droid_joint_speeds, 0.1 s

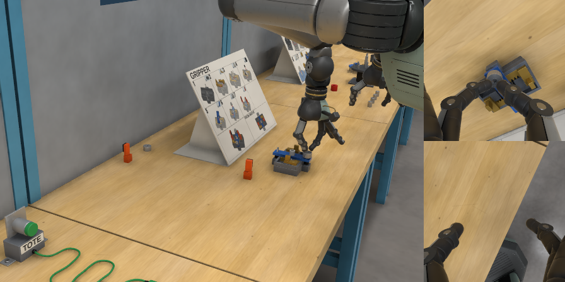R joints 108 41 -123 124 -72 -23 -73, 502 -248 144, 35 -18 -92, -44 -90 0, 89, tips 0 -54 146, 23 103 129, 0 53 147, -23 102 129. L joints 93 21 -112 117 -71 -8 92, 400 74 78, 1 2 -100, 5 100 2, 5, tips 0 12 145, 23 -101 131, 0 -11 147, -23 -103 129. Torso joints 832. Base. Camera -632 969 619, 81 -45 -37, -47 -88 4

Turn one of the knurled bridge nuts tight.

[0.02, 0.00, 0.01, 0.01, -0.01, 0.02, 0.01, 0.29, 0.000, 0.000, 0.000, 0.000, 0.000, 0.000, 0.000, 0.000, 0.000, 0.000, 0.000, 0.000, -0.03, 0.04, 0.08, 0.01, -0.07, 0.00, 2.13, 0.95, 0.000, 0.000, 0.000, 0.000, 0.000, 0.000, 0.000, 0.000, 0.000, 0.000, 0.000, 0.000, -0.009, 0.000, 0.000, 0.00]
